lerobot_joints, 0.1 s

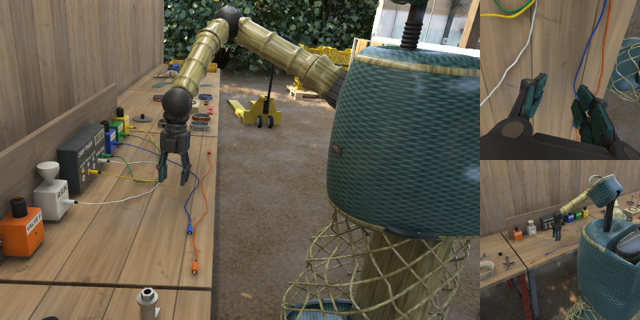R joints 120 40 48 118 -78 -57 -4, 653 -148 99, 3 6 -100, -94 35 0, 56. Torso joints 601. Base. Camera 705 879 575, -23 -90 -37, -97 21 9
{"j1.pos": 119.9, "j2.pos": 39.9, "j3.pos": 47.8, "j4.pos": 117.6, "j5.pos": -78.2, "j6.pos": -57.3, "j7.pos": -3.6, "grip.pos": 50, "t1.pos": 600.8, "forward.pos": 0.0, "left.pos": 0.0, "turn_left.pos": 0.0}

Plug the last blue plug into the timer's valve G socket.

{"j1.pos": 118.2, "j2.pos": 35.2, "j3.pos": 50.5, "j4.pos": 118.8, "j5.pos": -78.4, "j6.pos": -56.1, "j7.pos": -6.2, "grip.pos": 50, "t1.pos": 599.6, "forward.pos": 0.1, "left.pos": 0.0, "turn_left.pos": 0.0}
